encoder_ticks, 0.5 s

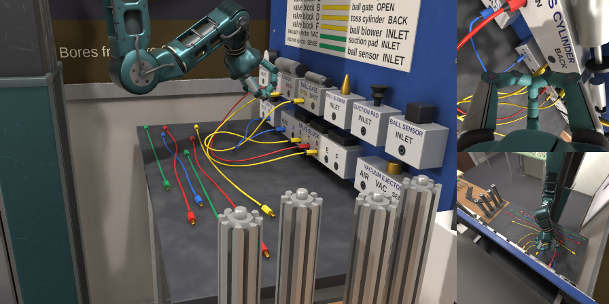R joints -17 -4 125 27 -93 74, 444 134 150, 64 -1 -76, 37 -87 32, 0, tips 0 -10 138, 5 3 135, -9 5 138. Torso joints 752. Base. Camera 55 -895 375, 25 91 -34, 97 -26 1
1852,2001,3472,2354,984,2890,0,0,-10,138,5,3,135,-9,5,138,752,0,0,2048

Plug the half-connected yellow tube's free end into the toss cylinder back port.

1874,2013,3439,2368,1008,2838,2,0,5,126,-9,-5,122,10,-6,120,752,0,0,2048
